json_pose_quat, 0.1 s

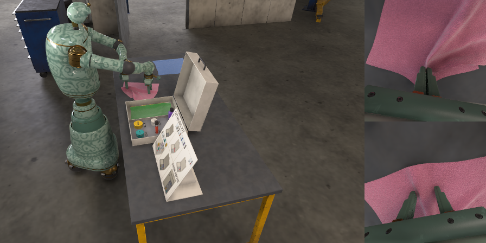R 524 -79 13, 0 0 -100, -38 -92 0, 40. L 351 -5 31, 0 0 -100, -6 -100 0, 2. Base. Camera 280 -1950 1160, 21 76 -61, 97 -26 1
{"right": {"position": [0.524, -0.079, 0.013], "rotation": [0.000, -0.981, 0.196, 0.000], "gripper": 0.040}, "left": {"position": [0.351, -0.005, 0.031], "rotation": [0.001, -1.000, 0.031, -0.002], "gripper": 0.002}, "base": [0.000, 0.000, 0.000]}

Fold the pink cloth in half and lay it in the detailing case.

{"right": {"position": [0.523, -0.079, 0.010]}, "left": {"gripper": 0.000}}
